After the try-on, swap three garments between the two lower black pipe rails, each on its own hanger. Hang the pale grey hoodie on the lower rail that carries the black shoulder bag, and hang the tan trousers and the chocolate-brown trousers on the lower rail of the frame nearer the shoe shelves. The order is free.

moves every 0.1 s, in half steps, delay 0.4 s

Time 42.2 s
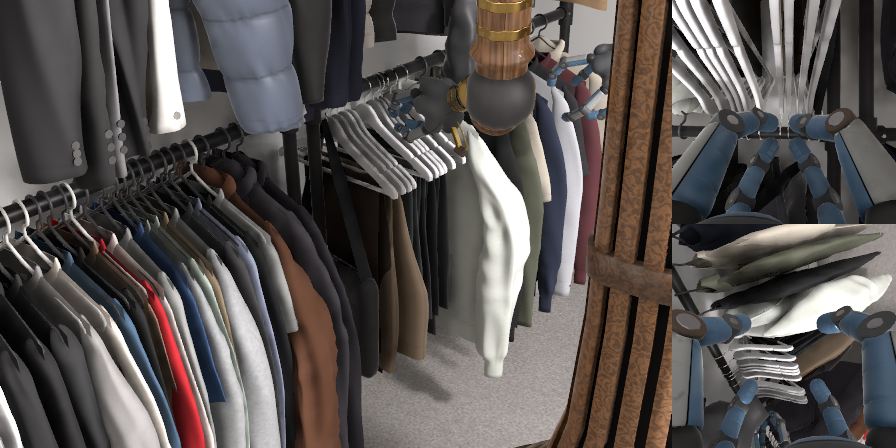C526 R635654728444565552464538415109t500436679i564500679m500564679r436500679e736539643 L531653706441542569465564431025t500522679i523500679m500478679r477500679e559595555

hold
hold
hold
L499500498
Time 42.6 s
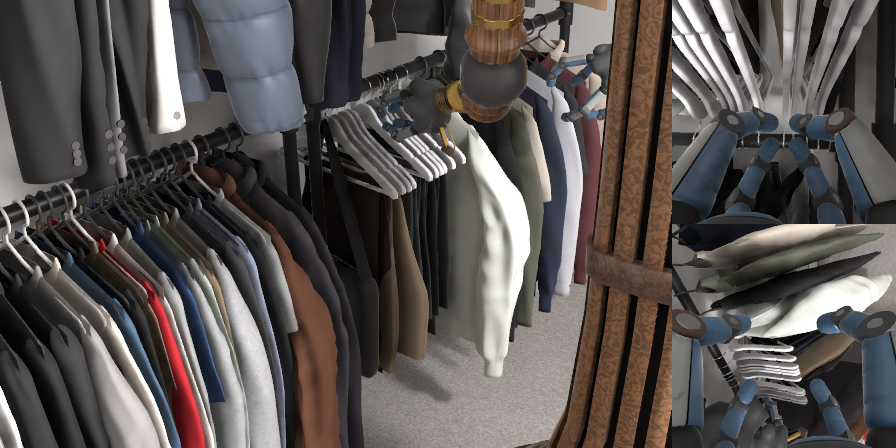C526 R635654728444565552464538415109t500436679i564500679m500564679r436500679e736539643 L526656716439540568466565431025t500522679i523500679m500478679r477500679e559592570

L497500497
hold
R501498496
hold
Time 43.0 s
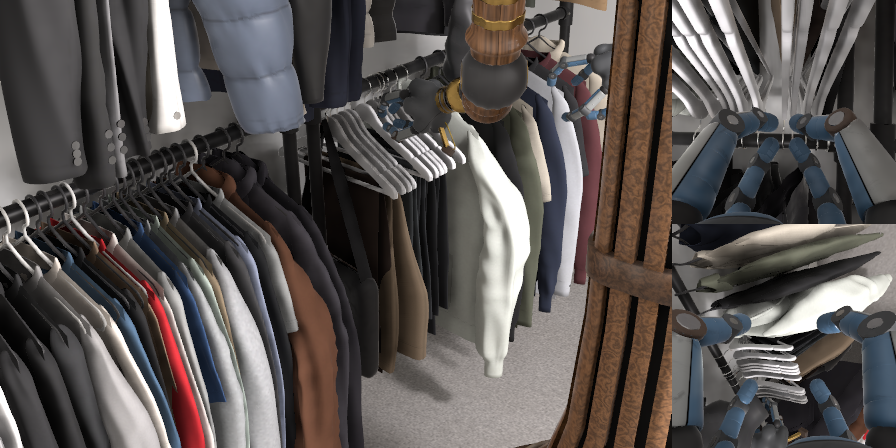C526 R635654728444565552464538415109t500436679i564500679m500564679r436500679e736539643 L526656716439541568467565431025t500522679i523500679m500478679r477500679e559592570

hold
L481510516500502500500
L462522534500504500500
L459522539
